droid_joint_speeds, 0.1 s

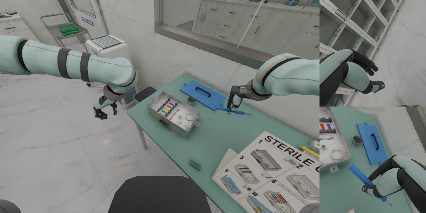R joints 101 95 -87 136 107 -89 106, 393 -276 246, -25 6 -97, 94 -25 -25, 3, tips 13 28 104, 14 49 106, 5 37 59. L joints 110 56 -98 116 157 -134 -122, 388 204 221, 0 0 -100, 34 -94 0, 24, tips 12 -21 105, 18 -57 105, 4 -57 105. Torso joints 243. Base. Head 0 44. Camera 140 -1 582, 62 0 -78, 0 -100 0

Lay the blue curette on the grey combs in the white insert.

[0.28, -0.93, -0.47, -0.29, -0.26, 0.01, 1.00, 1.00, 0.000, 0.000, 0.000, 0.000, 0.000, 0.000, 0.000, 0.000, 0.000, 0.05, 0.02, 0.00, 0.02, 0.04, -0.01, 0.01, 0.71, 0.000, 0.000, 0.000, 0.000, 0.000, 0.000, 0.000, 0.000, 0.000, -0.012, 0.000, 0.000, 0.00, 0.00, 0.00]
